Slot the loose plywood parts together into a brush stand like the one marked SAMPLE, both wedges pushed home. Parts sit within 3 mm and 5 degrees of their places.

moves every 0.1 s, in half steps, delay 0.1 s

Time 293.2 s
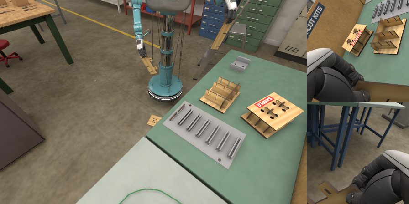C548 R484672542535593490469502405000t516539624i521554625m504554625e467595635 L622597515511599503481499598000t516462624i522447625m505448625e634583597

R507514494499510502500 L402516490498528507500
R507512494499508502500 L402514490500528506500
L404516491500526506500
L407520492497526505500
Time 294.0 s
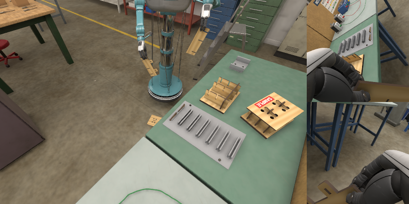C548 R485675541533594487463501407000t516539624i521554625m504554625e474595633 L585606511504600498516501599000t516462624i522447625m505448625e622588591

L439566511499512504500
L444574513499510502500
L448582516499508502500
L451586518499508502500
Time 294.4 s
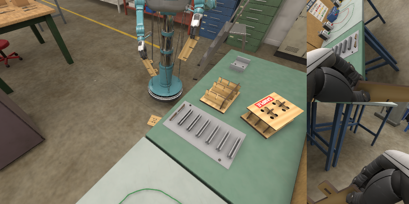C548 R485675541533594487463501407000t516539624i521554625m504554625e474595633 L570622513502600498527502596000t516462624i522447625m505448625e616591595

L453586517499508502500
L453586517501508502500
L451584518501506502500t502480492i498510496
L450584516499506502500e478504502
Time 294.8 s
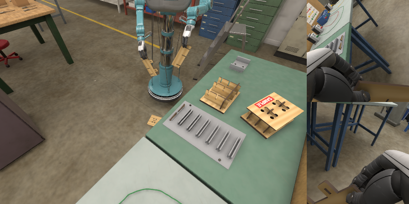C548 R485675541533594487463501407000t516539624i521554625m504554625e474595633 L561638516500600498531502595000t516462624i522447625m505448625e610594600

L451584518499508502500e485502492
L453584517499508502500e485500483
L451586518499506502500e482498472
L452582515498506501500e475498470
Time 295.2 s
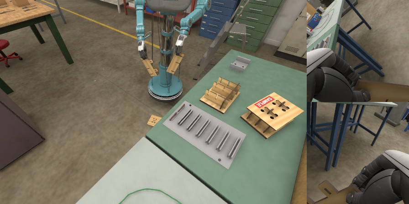C548 R485675541533594487463500407000t516539624i521554625m504554625e474595633 L549658520499600497537503593000t517462624i520446625m505448625e605594599

L458574514500506500500
L464564514501506502500
L476546511
L485526506
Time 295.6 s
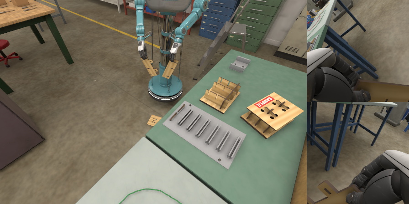C548 R485675541533594487463501407000t516539624i521554625m504554625e474595633 L540673523499600497541503591000t517462624i520446625m505448624e598594594

L492512502
hold
Lt500481492i500512495
hold
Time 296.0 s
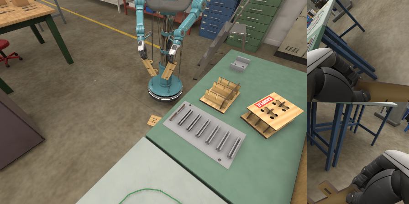C548 R485675541533594487463501407000t516539624i521554625m504554625e474595633 L539676524498600497541503591000t517462624i520446625m505448624e594594593

L500500500500502500500 B501500500
B509502498
B521504496
B529505495
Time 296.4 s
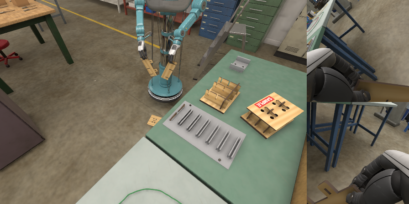C548 R485675539533593487462500407000t516539624i521554625m504554625e474595632 L538676522498600497542504591000t517462624i521446625m505448624e594594592

B525505496
L499500498 B513503498
hold
hold
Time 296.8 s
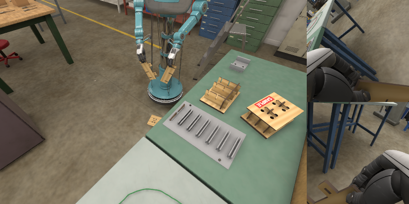C548 R483675529533594487461501408000t516539624i521554625m504554625e473595622 L536676511498600497543503590000t517462624i521446625m505448624e593594581

hold
hold
hold
hold
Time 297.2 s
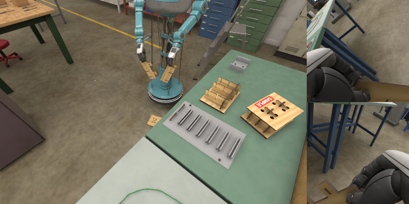C548 R483675530533594487461501408000t516539624i521554625m504554625e473595623 L536676513498600497543503590000t517462624i521446625m505448624e593594581

hold
hold
Lt499481493i499511496
hold
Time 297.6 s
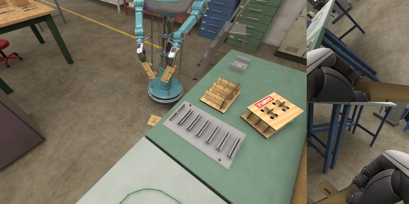C548 R483675530533594487461501408000t516539624i521554625m504554625e473595623 L536676513498600497543504590000t517462624i521446625m505448624e593594581

hold
R501506502 L501506502
R500514500e502514501 L500514500e497514505
R499520498e503524503 L499520498e496526507
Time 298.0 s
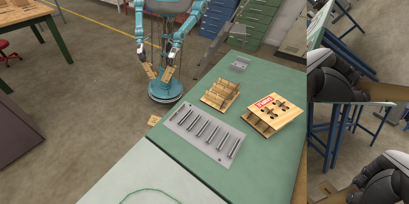C548 R483676531533594487461501408000t516539624i521554625m504554625e473595622 L537677513498600497543503590000t517462624i521446625m505448624e593594581

R500526500e503532503 L500526500e498532507
R501530502e502532501 L501530502e497534505
R501538502e502538501 L501538502e497538505
R500544500e501542498 L500544500e495542504
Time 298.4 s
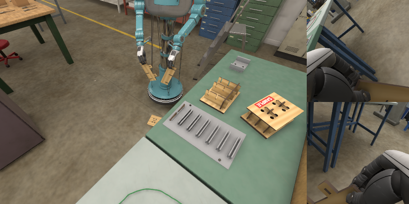C548 R484682531533594487461501408000t516539624i521554625m504554625e474601623 L537683513498600497543503590000t517462624i521446625m505448624e592600582

R499550498e503542495 L500550500e492544500
R499550498e503542495 L500550500e492542500
R500546500e501542498 L499546498e494542500
R500540500e501542502 L500542500e499542502
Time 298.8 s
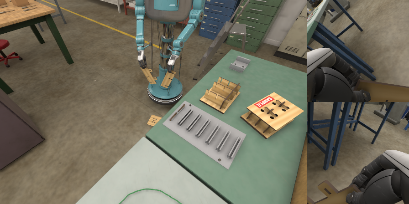C548 R483693530533594487461501408000t516539624i521554625m504554625e475610622 L537693513498600497543503590000t517462624i521446625m505448624e590609583

R500542500e500542500 L500542500e499544502
R501544502e502544499 L500544500e499544502
R500544500e502544499 L500544500e499544502
R500540500e501544502 L500540500e501544504
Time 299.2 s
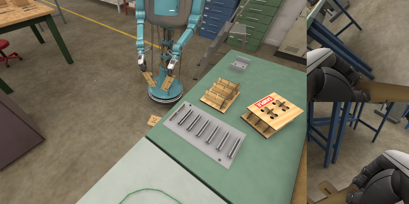C548 R483702531533594487461501408000t516539624i521554625m504554625e475619622 L536703513498600497543503590000t517462624i521446625m505448625e590618583

R500540500e501544502 L500540500e501544502
R501544502e500544500 L500544500e498544501
R501544502e502544499 L500542500e499544502
R500540500e502544501 L500540500e501544502
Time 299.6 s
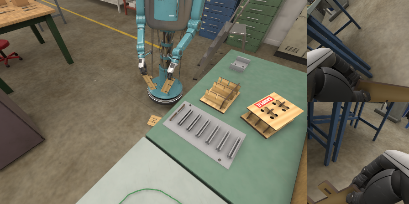C548 R483710531533594487461501408000t516539624i521554625m504554625e475628622 L537711513498600497543503590000t517462624i521446625m505448624e590628583

R500542500e500544500 L500542500t498481492i499511495e499544502
R500544500e500544500 L501544502e499544502
R500542500e500544500 L500542500e501544502
R500540500e501544502 L500540500e501544502
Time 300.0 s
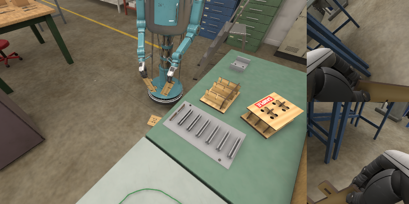C548 R483720531533594487461501408000t516539624i521554625m504554625e475638622 L537721513498600497543503590000t516462624i521446625m505448625e589637584

R500544500e500544500 L500544500e498544501
R500544500e502544499 L501544502e498544501
R500542500e502542499 L501542502e499544502
R500540500e501542502 L501540502e499542502
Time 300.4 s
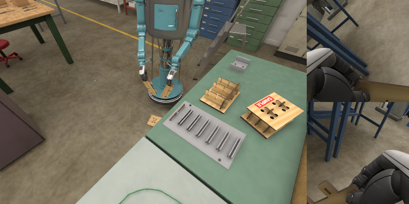C548 R483729531533593487461501408000t516539624i521554625m504554625e475647622 L537730513498600497543503590000t516462624i521446625m505448625e589646584

R500538500e501542502 L498540501e498542501
R500538500e501542502 L500540500e500542500
R501540502502500499500e501542502 L500540500e500542500
R500540500e500542500 L500538500502500499500e501542502
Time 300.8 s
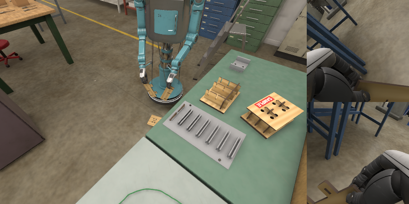C548 R484738531533594487461501408000t516539624i521554625m504554625e476656622 L537739513498600497543503590000t516462624i521446625m505448625e589655585

R500542500e500542500 L500540500e498544501
R500544500e500542500 L500544500e498544501
R500542500e501542502 L500542500e501544502
R500540500e501542502 L500540500e501544502
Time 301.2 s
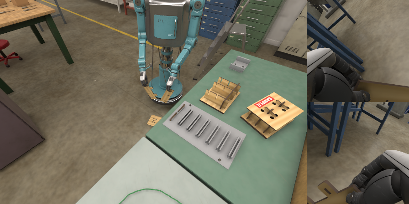C548 R484747531533594488461501408000t516539624i521554625m504554625e476664622 L537748513498600498543503590000t516462624i521446625m505448625e589664585

R500540500e501542502 L500542500e499544502
R500544500e500542500 L500544500e499544502
R500542500e501542502 L500542500e499544502
R500540500e502542501 L502542499e501544502
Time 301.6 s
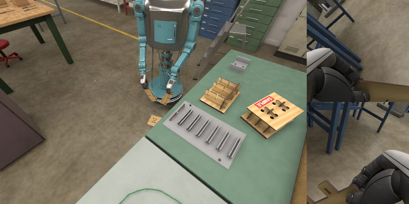C548 R484756531533594488461501408000t516539624i521554625m504554625e476674622 L537756513498600498543503590000t516462624i521446625m505448625e589674585

R500544500e502542499 L500544500e499544502
R500546500e500542500 L500544500e499544502
R500540500e501542502 L500540500e499544504
R500540500e501542502 L500540500e499542504
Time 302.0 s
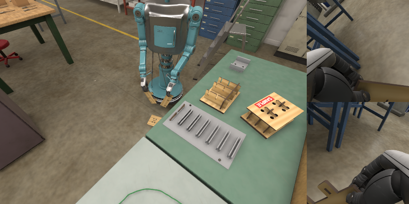C548 R484765531533594488461501408000t516539624i521554625m504554625e476683622 L537765513498600498543503590000t516462624i521446625m505448625e589683585

R500540500e501542502 L500540500e499542502
R499534498e501542504 L499534498498500501500e499542504
R500528500498500501500e504538507 L499528498e502540508
R500522500e503528503 L499520498e499530504
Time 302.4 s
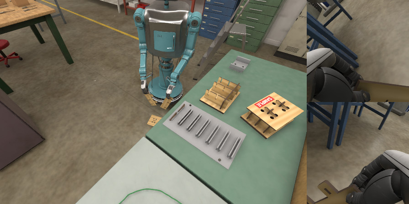C548 R483772531533594488461501408000t516539624i521554625m504554625e476692623 L537773513498600498543503590000t516462624i521446625m505448625e588692586

R499514498e502518499 L500514500e497518503
R499508498e499508498 L498508501e496508501
R500504500e499502498 Le496502501
hold
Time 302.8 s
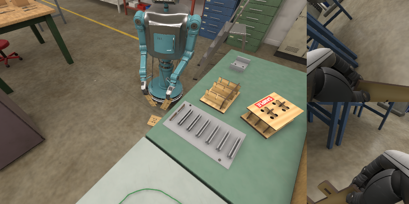C548 R483775530533594487461500408000t516539624i521554625m504554625e477696623 L536776513498600497543503590000t516462624i521446625m505448625e588697587

hold
hold
hold
R500506500e500506500 L501508502e509506495
R501518502e502516499 L502518501e518518489
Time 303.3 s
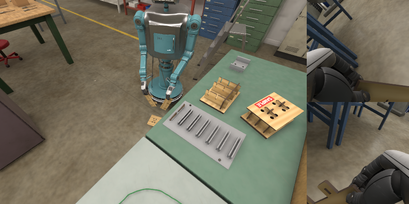C548 R483775530533594487461500408000t516539624i521554625m504554625e477696623 L536776513498600497543503590000t516462624i521446625m505448625e588696587

R501530502e502528499 L502530501e523530485
R501540502502500499500e502536499 L500540500e522538481
R501550502e501540496 L500550500e517542479
R501556502e500542492 L501556502502500499500e511542482
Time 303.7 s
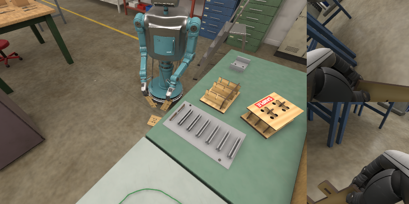C548 R484781531533594487461501408000t516539624i521554625m504554625e477701623 L537782513498600497543503590000t516462624i521446625m505448625e592702584

R501550502e501540496 L501550502e505542490
R500544500e501540498 L500544500e503542497
R500542500e499540498 L500542500e505542496
R500542500e499540498 L500542500e508542493
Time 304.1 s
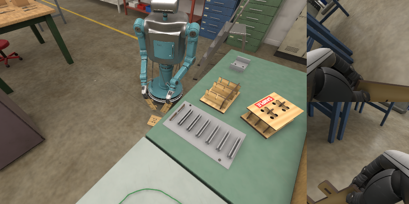C548 R484792531533594488461501408000t516539624i521554625m504554625e477710622 L537793513499600498543502590000t516462624i521446625m505448625e593711582

R500542500e499540498 L500542500e510542491
R500544500e499540498 L500544500e508542491
R500544500e499540498 L500544500e505542494
R500542500e499540498 L500542500e501542498
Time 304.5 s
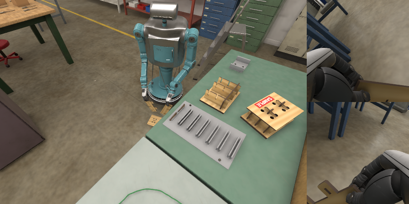C548 R484801531533594488461502408000t516539624i521554625m504554625e477718621 L537802513499600498543502590000t516462624i521446625m505448625e595720580

R500540500e501538498 L500540500e502540499
R500542500e501538498 L500542500e503540497
R500542500e499538498 L500542500e506540492
R499540498e499538498 L500542500e509540489
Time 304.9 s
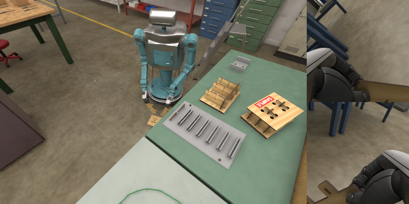C548 R484810531533594488461501408000t516539624i521554625m504554625e477727621 L537811513499600498543502590000t516462624i521446625m505448625e595728579

R499538498e499538498 L500540500e509540489
R499536498e500536500 L499536498498500501500e507540494
R499528498e501534504 L497526497e506538498
R499516498498500501500e502522501 L499516498e504524501
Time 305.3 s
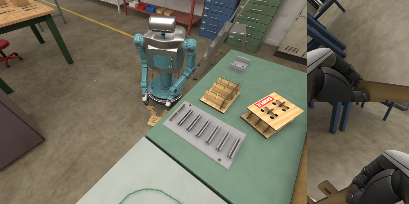C548 R484817531533594488461501408000t516539624i521554625m504554625e477735620 L537819513499600498543502590000t516462624i521446625m505448625e597737577

Re502508499 L499506498
hold
hold
R500502500
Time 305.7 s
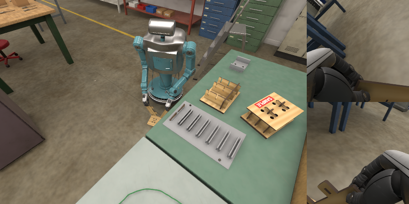C548 R483820530533594487461500408000t516539624i521554625m504554625e478737621 L536821513498600497543503590000t516462624i521446625m505448625e597740577

hold
R500504500
R500510500 L502508501499502502500
R501518498501500498500 L504516501499504504500
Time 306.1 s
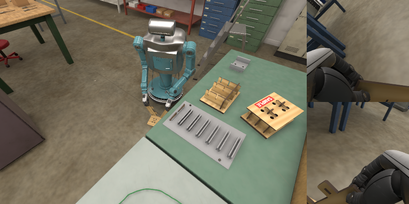C548 R483820530533594487461500408000t516539624i521554625m504554625e478737620 L536821513498600497543503590000t516462624i521446625m505448625e597740577

R503530495 L507522502500506506500m499507496
R502540491501500496500 L505522503500506506500
R504544493503500495500 L505524503500506506500
R504544493 L504524501500506506500
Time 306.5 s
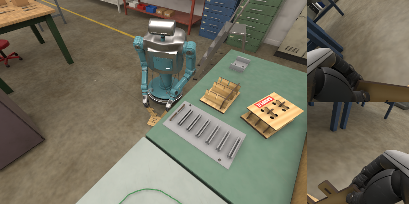C548 R484826529534593487461502408000t516539624i521554625m504554625e476739616 L537825513495600497546505589000t516462624i521446625m504448625e599740576

R504544493501500498500 L507524502500506506500m501506497
R504542491501500496500 L507524502500506506500
R502536493 L507524502500506506500
R499528496503500497500 L507522502500506506500
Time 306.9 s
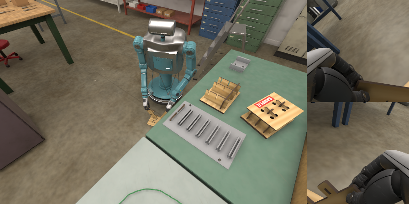C548 R485836528537592489461504408000t516539624i521554625m504554625e472742608 L538830513490599497549508587000t515462624i521446625m504448625e599740573

R499524496 L507520502499504504500
R497520497 L504514501501504504500
R499518498502500499500 L501508502501502502500
R498514499
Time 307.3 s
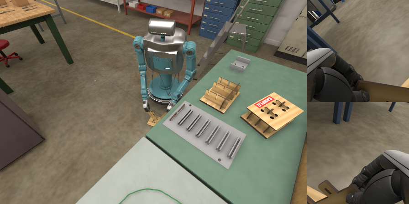C548 R485841527538592490462506408000t516539624i521554625m504554625e470743602 L539834514486599497552510585000t515462624i521446625m504447625e599741571

hold
hold
hold
hold
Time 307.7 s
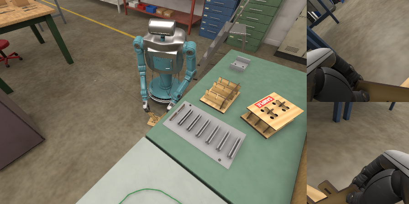C548 R484843527538592490461507408000t516539624i521554625m504554625e469743600 L539835514486599497552510585000t515462624i521446625m504447625e599741571

hold
R502500499
hold
R502500499
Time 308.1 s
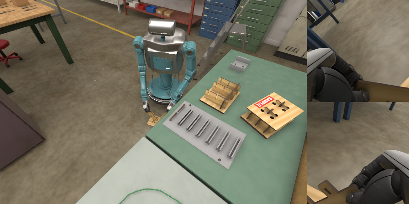C548 R485843527538592491461507408000t516539624i521554625m504554625e469743600 L539835514486599497552510585000t515462624i521446625m504447625e599741571

Lm501508496
hold
Ri499487495m500493496
R500502500
R500504500
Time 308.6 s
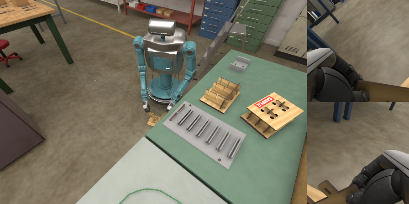C548 R485843527538592491461507408000t516539624i521554625m504554625e470743600 L539835514486599497552510585000t515462624i521446625m504447625e599741571

R498506501
R498508501
hold
R499504498502500499500
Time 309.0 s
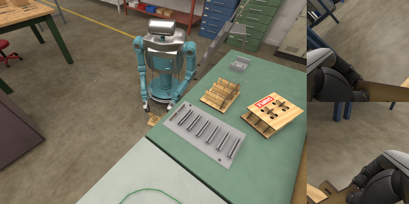C548 R485844527538592491461507408000t516539624i522554626m504554625e469743598 L539835514486599497552510585000t515462624i521446625m504447625e599741571

R499506498
R499506496
R499504498
R499504498
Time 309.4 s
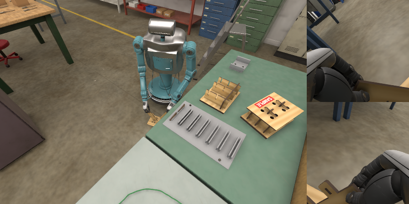C548 R484845526538592491461507408000t516539624i522554626m504554625e468743597 L539835514486599497552510585000t515462624i521446625m504447625e599741571

R500506500500500500500
R501506502498500501500t502520492i498486493m501494497
R504504507
R505504511498500501500
